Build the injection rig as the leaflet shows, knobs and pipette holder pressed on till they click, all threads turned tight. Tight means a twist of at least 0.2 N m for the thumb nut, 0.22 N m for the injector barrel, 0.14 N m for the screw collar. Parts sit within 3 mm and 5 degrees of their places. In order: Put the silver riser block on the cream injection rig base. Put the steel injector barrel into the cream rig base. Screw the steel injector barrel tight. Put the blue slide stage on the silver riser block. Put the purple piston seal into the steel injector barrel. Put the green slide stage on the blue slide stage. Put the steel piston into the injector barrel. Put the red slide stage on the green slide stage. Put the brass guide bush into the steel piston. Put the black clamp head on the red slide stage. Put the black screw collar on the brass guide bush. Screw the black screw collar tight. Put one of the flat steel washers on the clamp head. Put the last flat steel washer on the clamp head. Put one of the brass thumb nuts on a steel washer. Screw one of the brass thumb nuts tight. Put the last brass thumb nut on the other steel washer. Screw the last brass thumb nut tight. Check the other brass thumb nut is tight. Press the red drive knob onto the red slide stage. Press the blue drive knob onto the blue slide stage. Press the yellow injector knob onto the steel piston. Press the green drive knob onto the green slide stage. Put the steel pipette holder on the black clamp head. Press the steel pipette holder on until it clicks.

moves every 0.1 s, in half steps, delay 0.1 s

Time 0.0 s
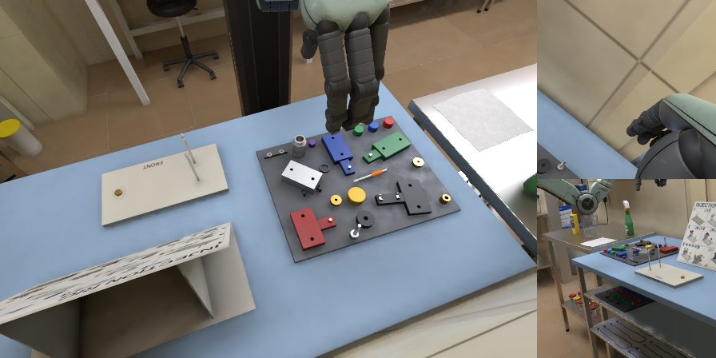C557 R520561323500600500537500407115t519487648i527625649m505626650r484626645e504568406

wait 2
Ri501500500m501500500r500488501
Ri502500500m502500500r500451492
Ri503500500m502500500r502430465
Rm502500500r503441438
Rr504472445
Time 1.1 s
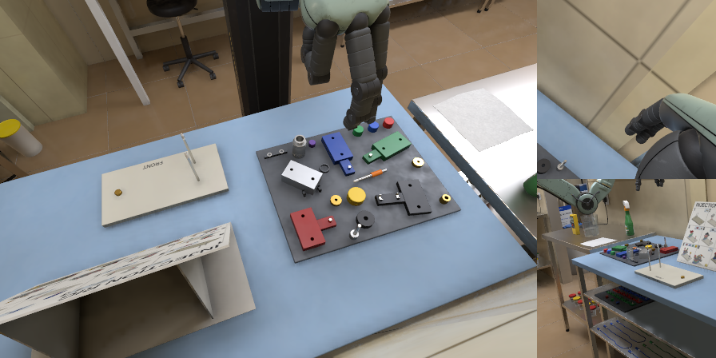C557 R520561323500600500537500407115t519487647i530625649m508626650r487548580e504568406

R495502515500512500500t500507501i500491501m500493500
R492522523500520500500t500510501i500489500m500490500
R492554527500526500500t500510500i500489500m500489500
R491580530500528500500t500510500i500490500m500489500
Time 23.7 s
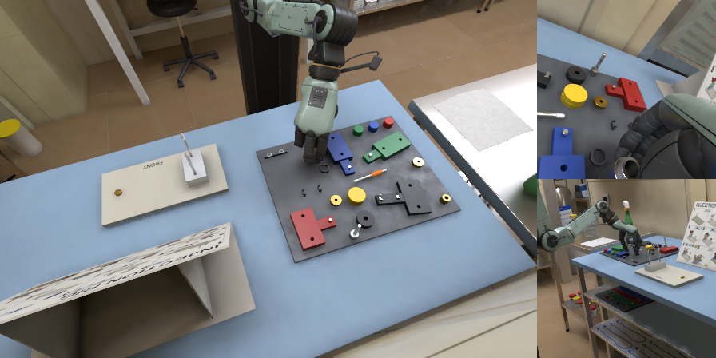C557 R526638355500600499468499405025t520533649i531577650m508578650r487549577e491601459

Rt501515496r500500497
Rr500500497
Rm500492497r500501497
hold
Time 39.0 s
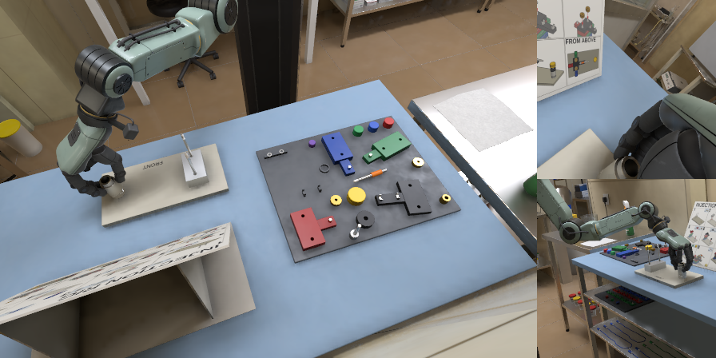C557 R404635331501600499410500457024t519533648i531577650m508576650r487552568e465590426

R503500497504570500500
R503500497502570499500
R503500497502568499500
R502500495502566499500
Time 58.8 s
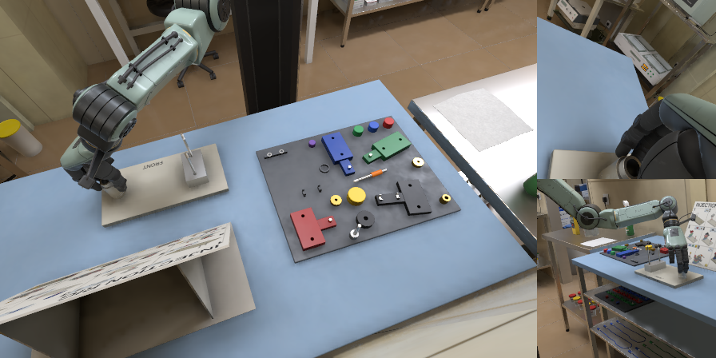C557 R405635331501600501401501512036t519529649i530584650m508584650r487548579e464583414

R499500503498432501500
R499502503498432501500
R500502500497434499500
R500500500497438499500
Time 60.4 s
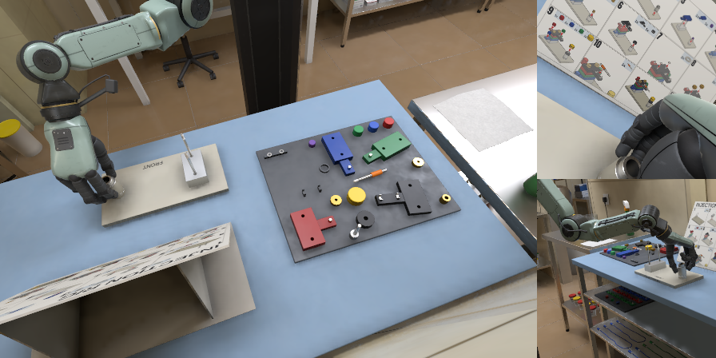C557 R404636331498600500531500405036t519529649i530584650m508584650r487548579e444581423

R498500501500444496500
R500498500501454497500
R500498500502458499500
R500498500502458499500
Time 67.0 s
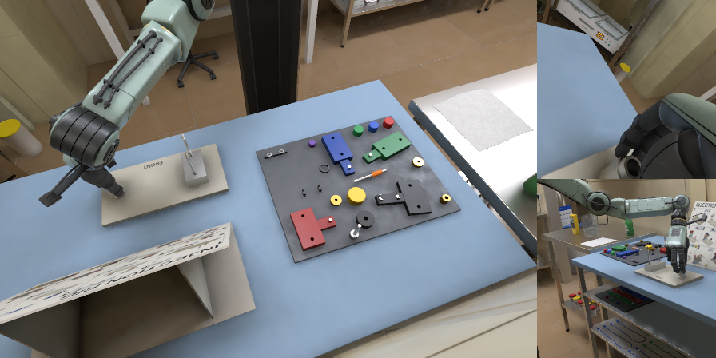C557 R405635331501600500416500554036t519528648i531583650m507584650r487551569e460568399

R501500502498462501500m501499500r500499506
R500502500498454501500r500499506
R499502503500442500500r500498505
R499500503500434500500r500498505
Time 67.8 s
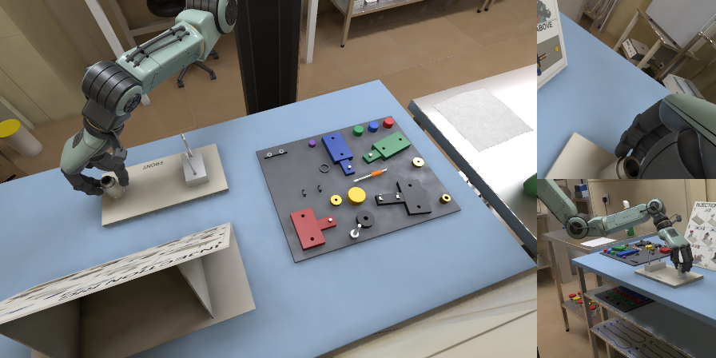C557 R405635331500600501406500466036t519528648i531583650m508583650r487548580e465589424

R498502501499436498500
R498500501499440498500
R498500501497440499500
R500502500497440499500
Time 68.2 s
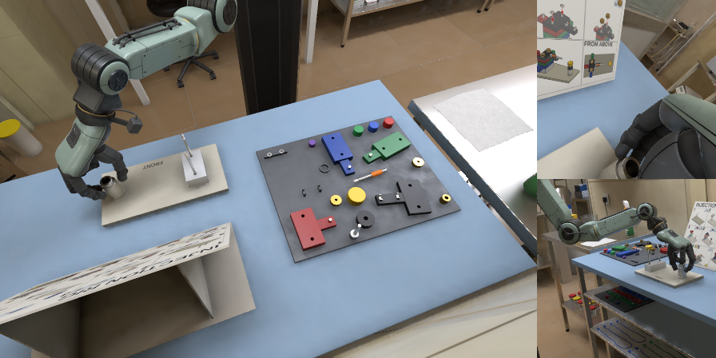C557 R405635331500600501433500426036t519528648i531583650m508583650r487548580e463591431

R500500500499440498500
R497500499499440498500
R497500499499440498500
R498500501499438498500
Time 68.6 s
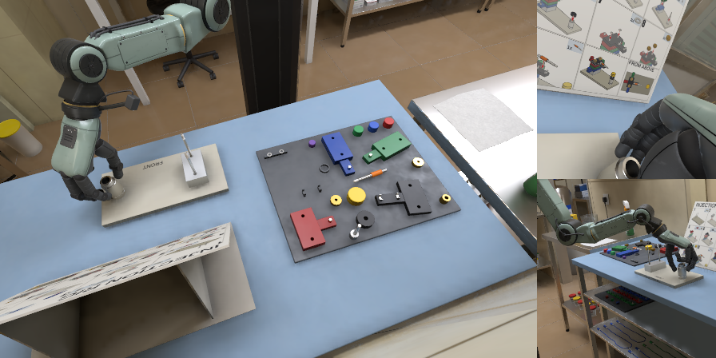C557 R404636331499600501473500404036t519528648i531583650m508583650r487548580e457590431

R498500501498438496500
R499500498498438496500
R499500498499434498500
R497500499501432497500
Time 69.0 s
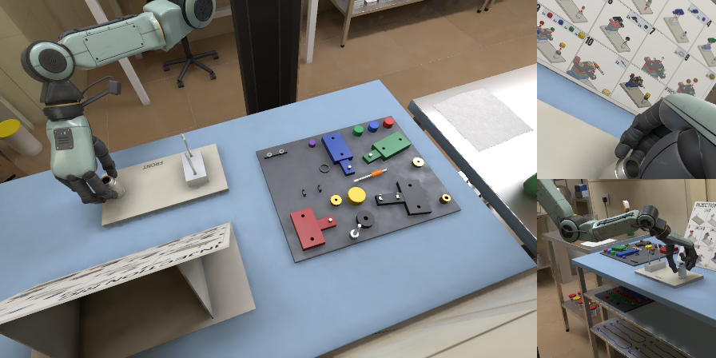C557 R404636331499600499523500403036t519528648i531583650m508583650r487548580e448584426

R498498501501432497500
R500498500501442497500
R500498500501454497500
R500498500501458497500
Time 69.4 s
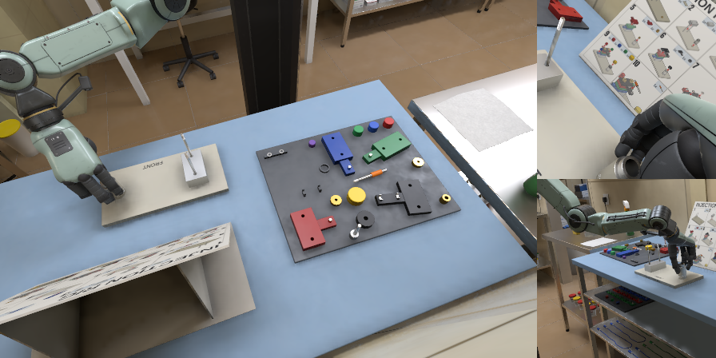C557 R404636331500600499563500422036t519528648i531583650m508583650r487548580e437573417

R500498500502458499500
R499498498500460500500
R500498500500476500500
hold
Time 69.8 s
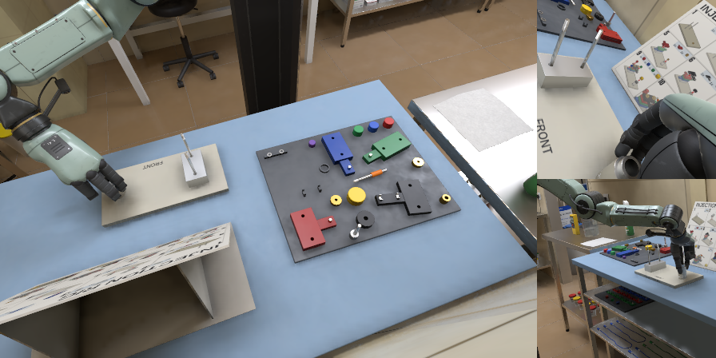C557 R404636331500600500582500442036t519528648i531583650m508583650r487548580e431561409

hold
R500500500500500500500
R500500500
Rt500501500i499498500m500499500
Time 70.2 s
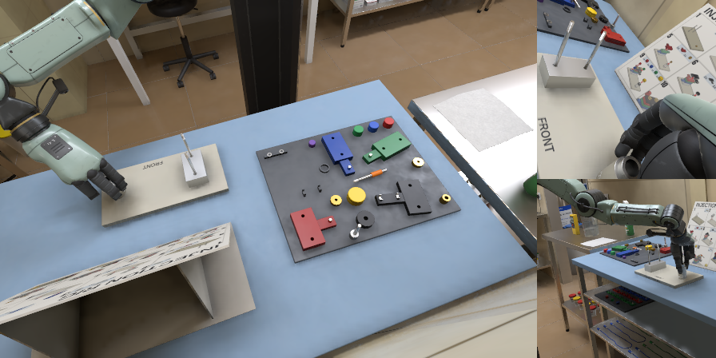C557 R404636331500600500582500442036t519528648i531583650m508583650r487548580e431561408

Rt500504500i499494500m500495500
hold
Rt500504500i500494500m500495500
Rt500504500i500499500m500495500
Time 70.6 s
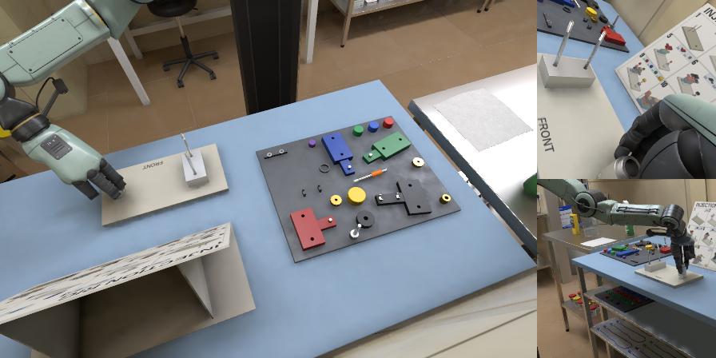C557 R404636331500600500582500442028t519531649i531578651m508578650r487548580e431561409

Rt501500500i500498499m500499500
Rt501506499i500495499m500498499r500500499
Rt501513497i499492498m499495498r500500496
R500500500500502500500t502518495i499490497m499492496
R500500500500516500500r500500496
R500500500500532500500t502518495i499489497m500491497r500500497
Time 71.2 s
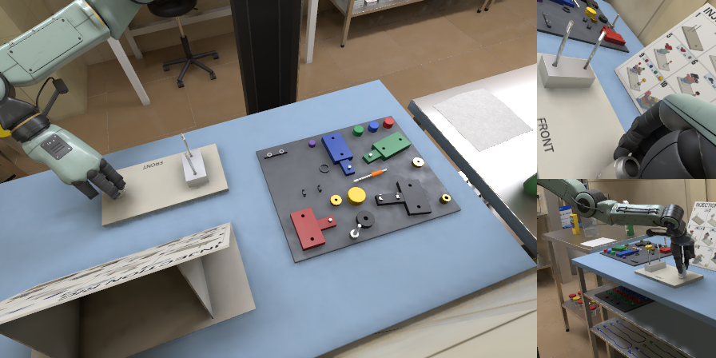C557 R404636331500600500580500440025t519533648i531577650m508577649r487548576e432564410

R500500500500540500500r500500497
R501500502500544500500r500500497
R501500502500554500500i498490497r500501497
R501500502500564500500
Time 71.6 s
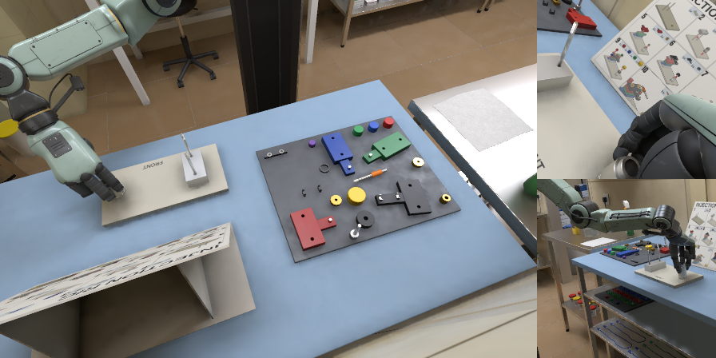C557 R404636331500600500557500418024t519533648i532577650m508577650r487548572e440576419

R503500501500568500500r500501497
R503500501500568500500
R503500501500566500500
R503500501501564502500t503518495r500501498
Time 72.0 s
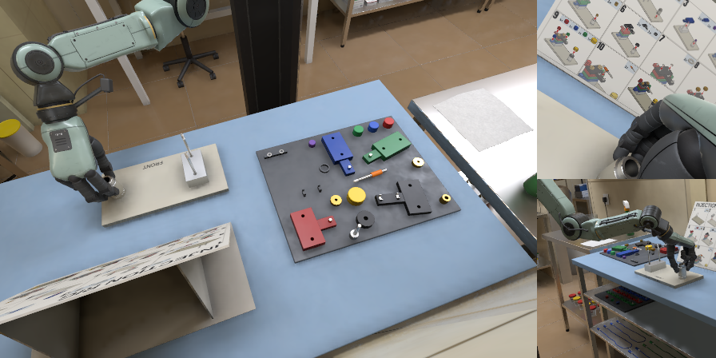C557 R404636331501600500508500400024t518533648i531577650m508577650r487549569e451587429

R502500499501562502500
R502500499501546502500
R502500499499520503500r500502500
R502500499
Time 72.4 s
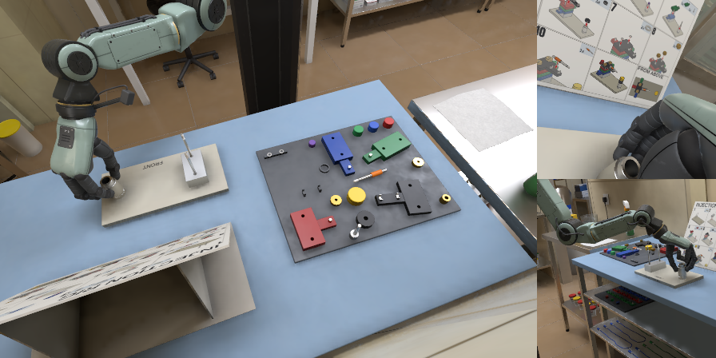C557 R404636331500600500469500405024t518533648i531576650m508577650r487550567e458590432

hold
hold
R502500499502516499500t505527492i497485496m499488495
R502500499502542499500t505529490i497484495m499486494
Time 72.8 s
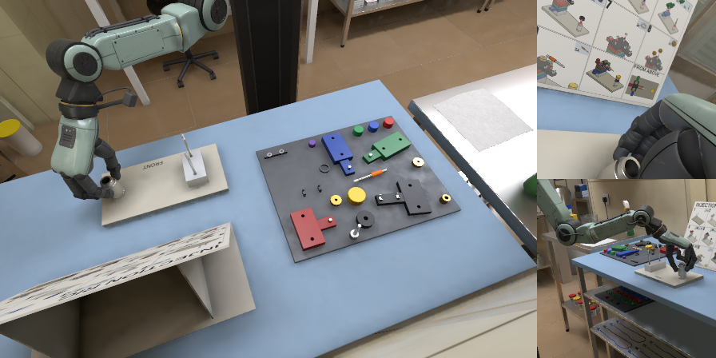C557 R404636331500600500464500407024t518533648i531576650m508577650r487552568e458591432

R502500499500556500500t505531490i497483495
R502500499500560500500
R502500499500560500500
R502500499501560502500
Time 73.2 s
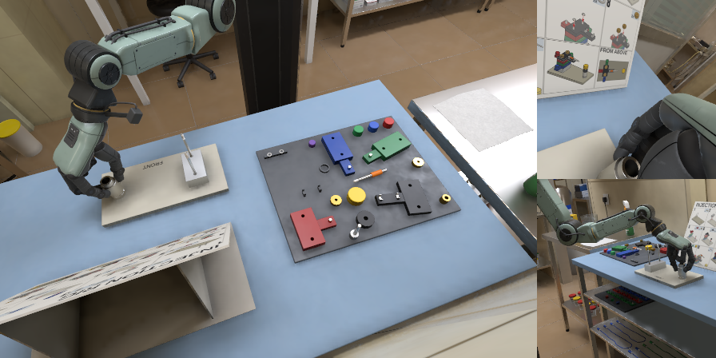C557 R404636331501600499427500431023t518534648i531576650m508576649r487552568e463591431

R502500499503562501500
R502502499502566499500
R502502499502568499500t509530490m499485494
R501500502503570501500
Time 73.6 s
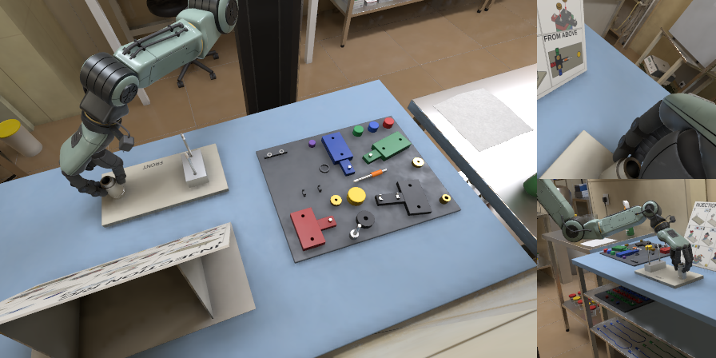C557 R405636331501600499404500474023t514534648i531574650m508578650r487552568e465588423

R501502502504574500500t513530490i497486495m499483493
R502500504502560499500
R502500506502530499500
Rt514529490m498481493
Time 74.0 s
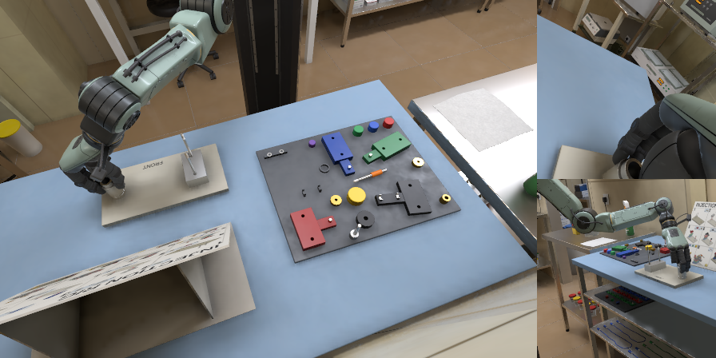C557 R404636330500600499401500512022t513535648i531572650m509579650r487552568e464582413

hold
Rt515530489
Rt508515497i499494498m500490497
R502500506502500499500t499500500i500499500m501500500
Rt499499500i499500500m501501500
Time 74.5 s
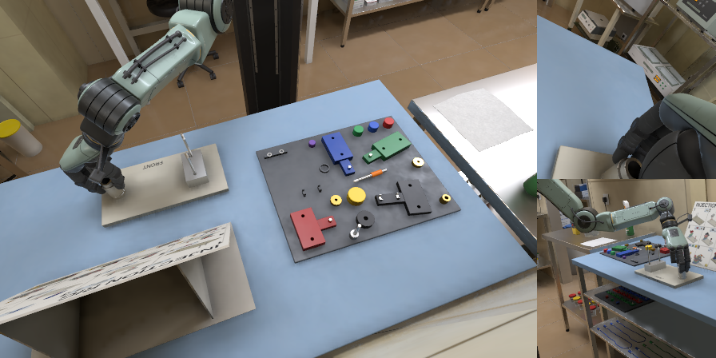C557 R405636330500600500401500512022t514535648i532573650m507579650r487552568e464581413

R502502506502498499500t499499500i499500500
R502502504502496499500t500499500i499500500m501500500
R500502504500494500500t500499500i499500500m501501500
R500502504500478500500t500495499i499504499m501505499r500500501
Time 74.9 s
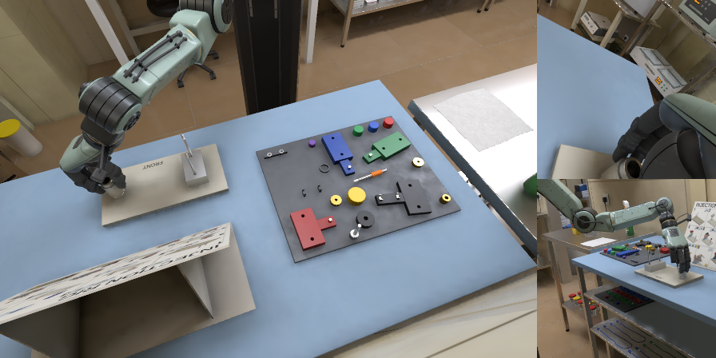C557 R405635330500600500400500510027t514533648i532576651m508581651r487552568e464582414

R502502504502452499500t503494500i499509499m500506499r500498505
R500500504502434499500t505496500i499510498m499504499r500499506
R500500504499430498500i500506500m499500500r500499506
R499500503497434499500t503501500i500501500m500497500r500499506
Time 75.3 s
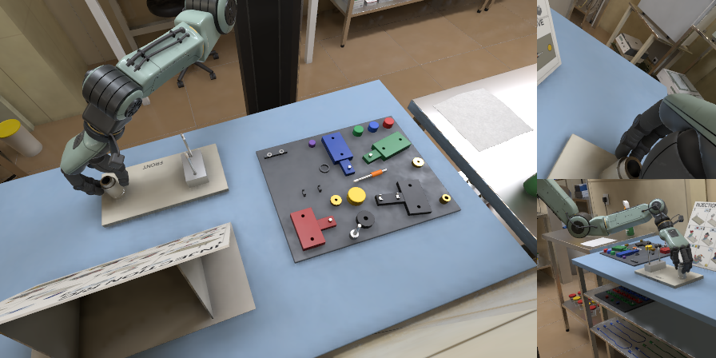C557 R405636331500600501404500472039t517528648i530585649m508587650r487551573e465589424

R499500503498440501500t501501501i500498501m500497500r500498505
R498500501498462501500t501501501r500498504
hold
hold
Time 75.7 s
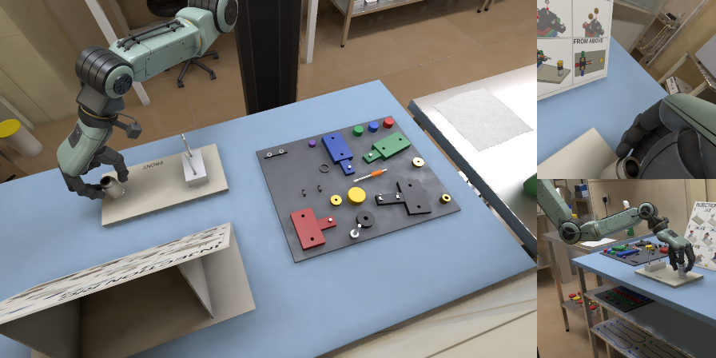C557 R404635331500600500420500440036t519529649i530584650m508584650r487549579e464591429

R501502502
hold
hold
hold
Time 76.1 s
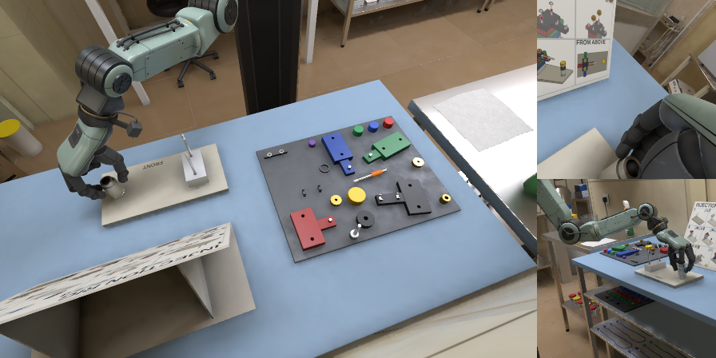C557 R405636331500600500420500440036t519529649i530584650m508584650r487548579e464591430

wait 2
Rt500504500i500497500m500497500
Rt500505500i500495500m500495500
Rt500505500
Rt500505500i500495500m500495500
Rt500500499i501500500m500495500
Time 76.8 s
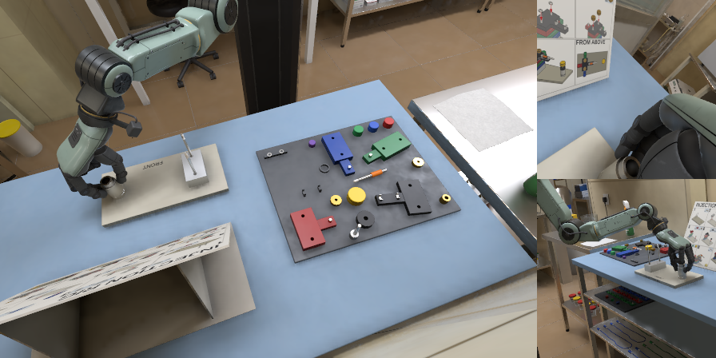C557 R405636331500600500420500440027t519533649i531579650m508579650r487548579e464591430

Rt501511497i500495498m500496498r500500499
Rt502522493i499490497m499491496r500500497
R501500502t502524493i498489497r500500496
R500500500500514500500t502521494
R500500500502540499500r500500497
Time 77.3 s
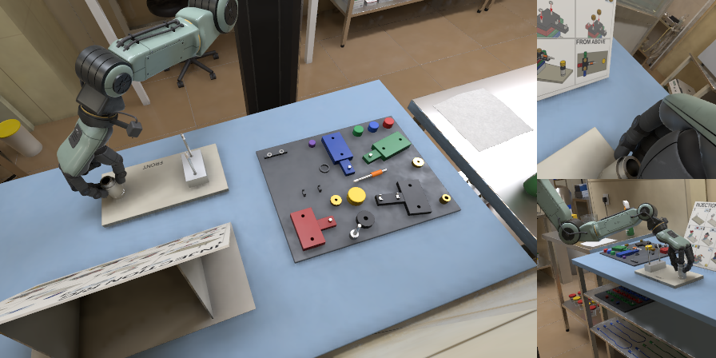C557 R405636331500600499419500441024t519535648i531579650m507578649r487548576e464591429

R500500500502558499500t503521494i498488497m500491497r500500497
R500500500500564500500t506526491i498486496m500488495r500500497
R500500500500568500500t509528490m500487494r500501497
R500500500503572501500t512528490r500501497
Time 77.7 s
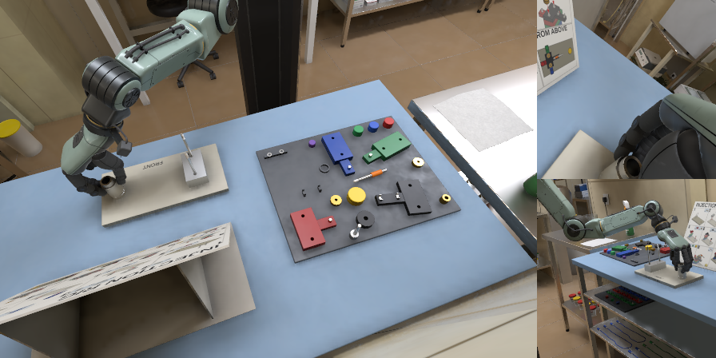C557 R405636331500600499402500481022t512536647i531576649m508579650r487548572e465586420

R500498500503558501500t515528491m499485494r500501497
R499498498502528499500t517527491i496487496r500501497
Rt520527492
Rt522527491r500502498
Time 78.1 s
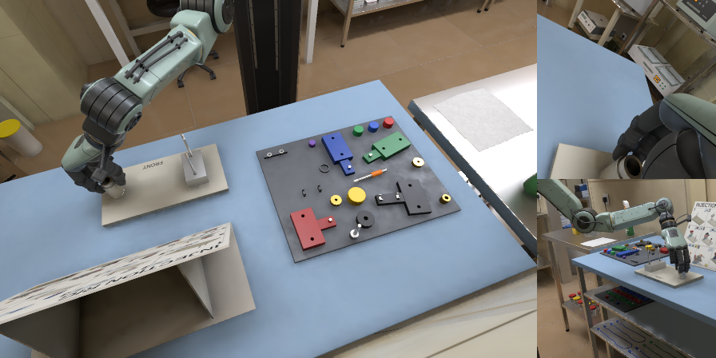C557 R405636331500600500401500513020t508538647i532576649m508578649r487550569e464582413

hold
Rt512514497i498493498m500493498r500501500
R500498500500502500500t499500500i500499500m500499500r500499501
R500498500500500500500t500499500i500501500m500501500
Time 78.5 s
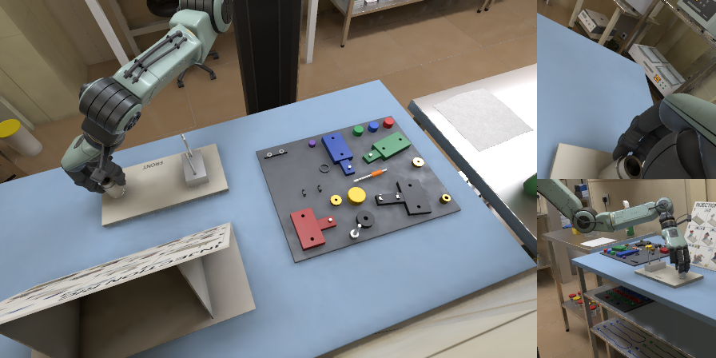C557 R405636331500600500401500512021t508537647i533576650m508578649r487552567e464582413

R500498500500498500500
R501500502500496500500t501500500i499501500m500501500
R501500502502494499500t501500500i500501500m500501500
R500500500502480499500t502495500i500505500m500505500
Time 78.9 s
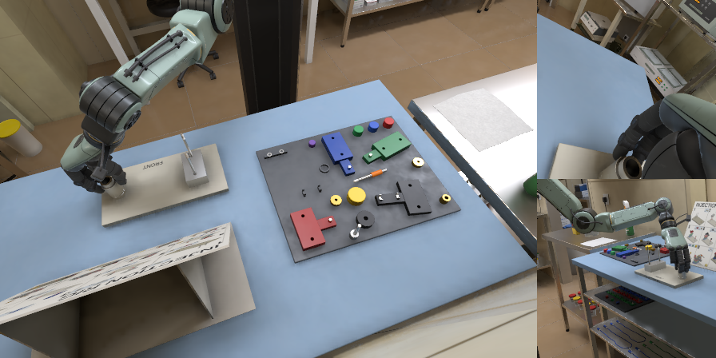C557 R405636331500600500400500509025t507535647i533578650m508579649r487551568e464582414

R500500500500452500500t508492501i499506500m500507500r500498505
R499500503498434501500t511493501i498505500m501507500r500498507
R499500503498432501500t508497501i498502500m501502500r500498508
R501498502497434499500t504500501i499500500m500499500r500500506
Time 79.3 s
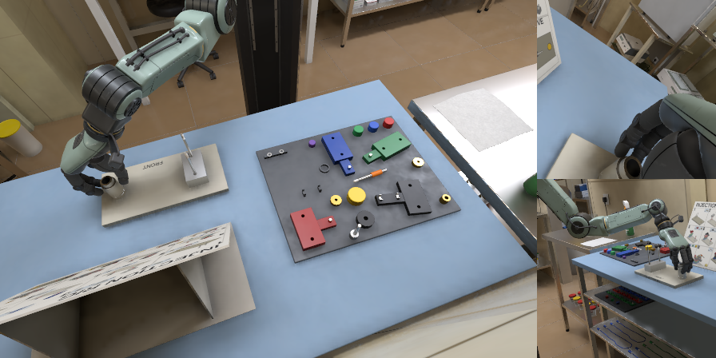C557 R405636331500600501404500472039t516528648i531584650m508587649r487548574e465589424

R500500500497454499500t502501500m500497500r500500504
R500500500498482501500t502501500
R500500500r500500501
Rr500500501
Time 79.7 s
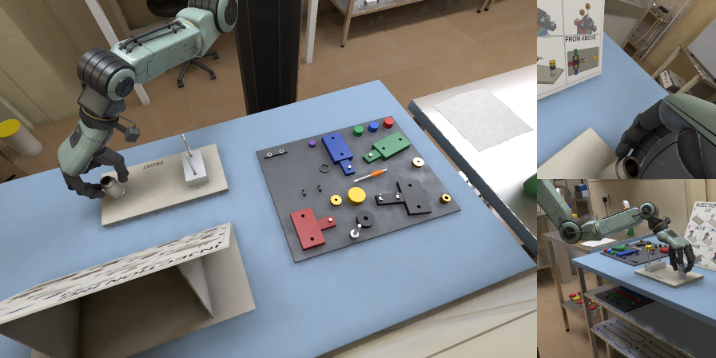C557 R404636331500600500415500447036t519529648i531584650m508584649r487548579e464591428

Rt500499500
Rt500503500i500496500m500497500
Ri500495500m500496500
Rt500504500i500495500m500496500
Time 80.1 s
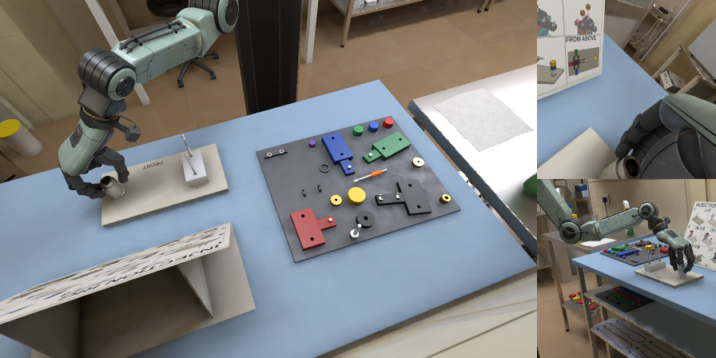C557 R404636331500600500415500447032t519530648i531581650m508581649r487548580e464591428

Rt500503500i500495500m500496500
Rt500503500i499500500m500496500
Rt500500501i500501500m500496501
Rt500501500i500497499m500499500
Rt501513497i499491498m500495498r500500498
Rt502522494i499487497m499491496r500500496
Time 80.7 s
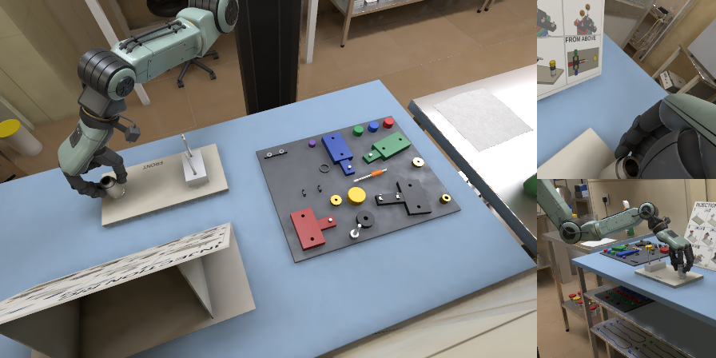C557 R404636331500600500415500447026t519533649i531579650m508578650r487548579e464591428

Rt502520494i499489497m499491496
R502500499502520499500t502521494i499487497m499490496r500500496
R502500499502548499500t502521493r500500497
R502500499500564500500t504524492i497485496m500489496r500500497
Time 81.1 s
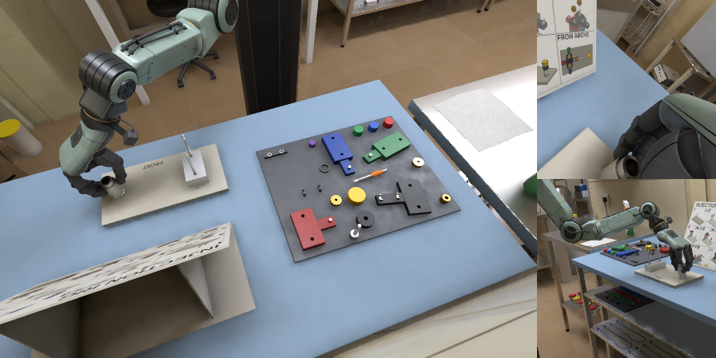C557 R405636331500600500407500463023t516535648i532577650m508577649r487548574e465589425

R500500500500570500500t507527491m500487495r500501497
R500500500502574499500t511529490i497486495m499485494r500501497
R501498502503558501500t515529490m499483493r500501497
R501498502503526501500t518528490r500501497
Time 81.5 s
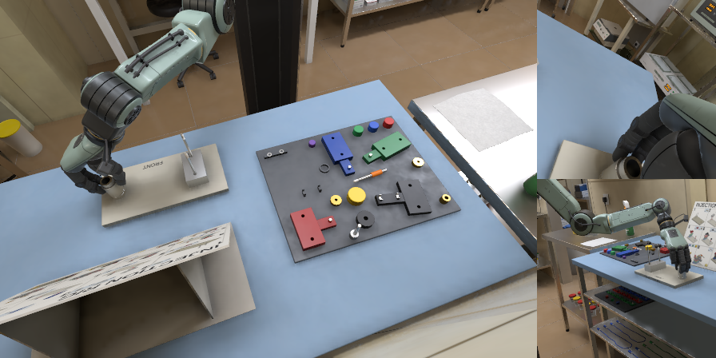C557 R405636331500600499401500511020t508537647i533574650m507577650r487549570e464582414

Rt520528491
hold
Rt517527491i496487495r500502499
Rt510513497i497494498m499492497r500501500
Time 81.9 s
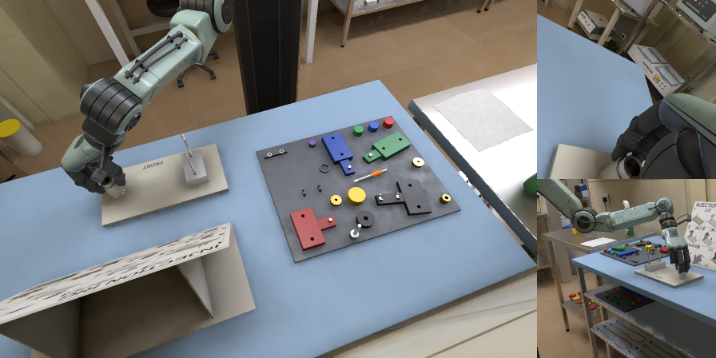C557 R405636331500600500401500512020t509536647i533574649m508577650r487551568e464582413

Rt499500500i499500500m499500500r500499500
R501498502500500500500t500499500i500501500m500501500
R501498502500498500500
R501500502501496497500t501500500i500501500m501501500
R500500500501494497500t501499500m500502500
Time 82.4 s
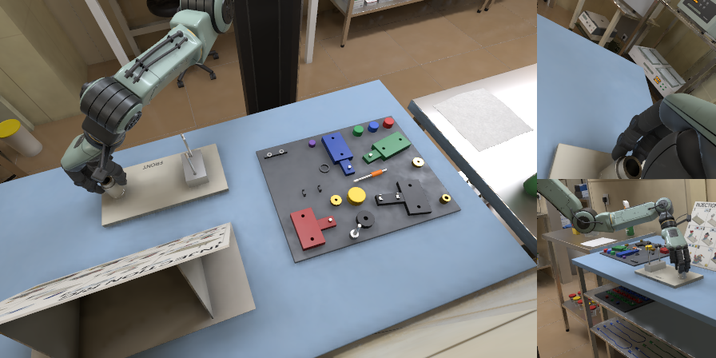C557 R405636331500600500401500511024t508535647i534577650m508579650r487550568e464582413

R500500500500474500500t502495500i499505500m500505500r500500502
R500500500498448501500t507492501i499508500m500507500r500499506
R499498503498434501500t509494501i498507500r500499507
R499498503498430501500t508498501i498503500m500501500r500499507
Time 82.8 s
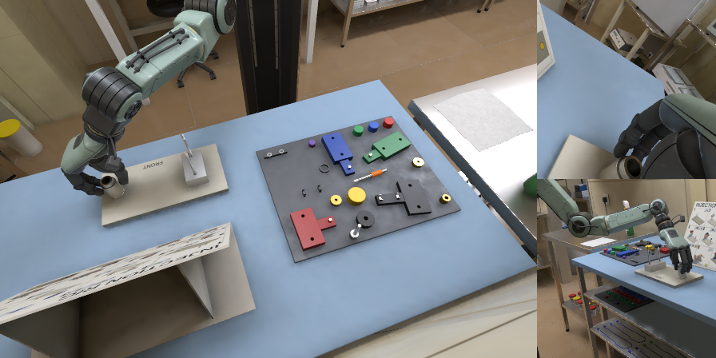C557 R405636331500600500403500477038t514528648i533584650m508586650r487549573e465587422

R500500500500432500500m500498500r500500505
R500500500500436500500r500500504
R500498500497444499500
R498498501497468499500t501500500
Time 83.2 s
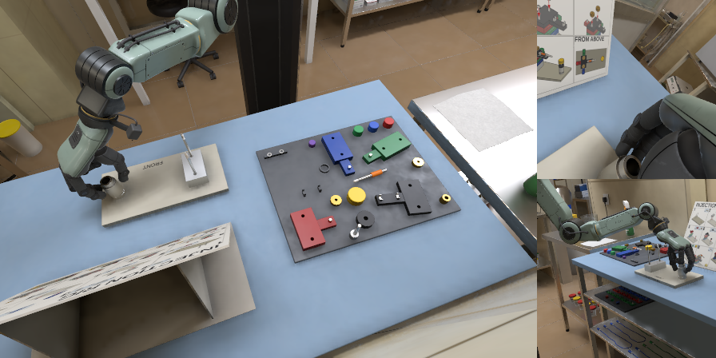C557 R405636331500600501425500434037t518528648i531585650m508584650r487548579e464591430

hold
hold
hold
hold
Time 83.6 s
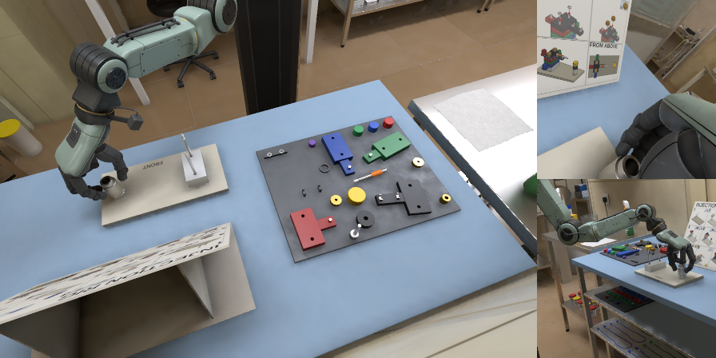C557 R404636331500600500428500431037t519528648i531585650m508584650r487548579e463591431

R500476500t500498500i500501500m500502500
R502450499500498500500t500495500i500505500m500505500
R506434500500488500500t500492500i500508500m500508500
R514430503500478500500t500490500i500510500m500510500
